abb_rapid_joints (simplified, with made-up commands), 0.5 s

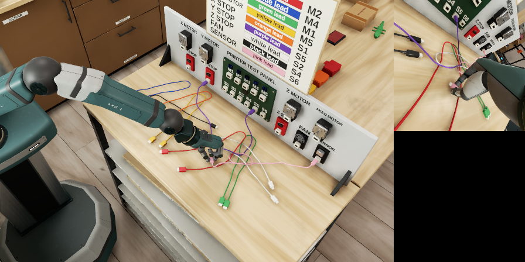R joints -45 52 73 15 -10, 568 520 18, 12 -2 -99, 61 79 5, 0, tips 15 35 124, 16 58 126, 6 44 68. Torso joints 610. Base. Camera 1023 33 1009, -45 42 -78, 69 73 -1
MoveAbsJ [-44.9,52.1,72.8,14.6,-9.5], v10, fine, tool0;
g_MoveTo 0.3;
Set_thumb [15.3,35.3,124.3];
Set_index [16.0,57.7,125.8];
Set_middle [6.2,43.7,68.5];
Set_torso [610.5];
Set_base [0.0,0.0,0.0];

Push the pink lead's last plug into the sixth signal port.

MoveAbsJ [-44.8,53.5,69.6,20.1,-1.4], v50, fine, tool0;
g_MoveTo 0.0;
Set_thumb [16.1,41.5,122.7];
Set_index [16.8,52.4,124.0];
Set_middle [6.2,43.7,65.8];
